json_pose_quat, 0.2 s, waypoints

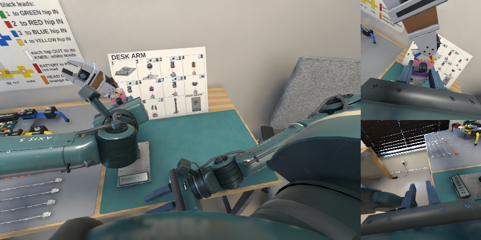R 261 -48 108, 24 89 -39, 97 -25 2, 26. L 488 -84 263, 92 -23 -32, -16 -96 24, 36. Base. Head -30 45. Camera 100 -42 557, 61 -35 -71, -50 -87 0
{"right": {"position": [0.261, -0.048, 0.108], "rotation": [0.329, -0.656, -0.514, -0.444], "gripper": 0.026}, "left": {"position": [0.488, -0.084, 0.263], "rotation": [0.144, 0.813, 0.003, 0.565], "gripper": 0.036}, "base": [0.000, 0.000, 0.000], "head": [-0.523, 0.786]}

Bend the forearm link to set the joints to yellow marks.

{"right": {"position": [0.262, -0.047, 0.108], "rotation": [0.329, -0.654, -0.517, -0.443], "gripper": 0.025}, "left": {"position": [0.500, -0.052, 0.263], "rotation": [0.100, 0.788, -0.208, 0.570], "gripper": 0.000}, "base": [0.000, 0.000, 0.001], "head": [-0.520, 0.786]}
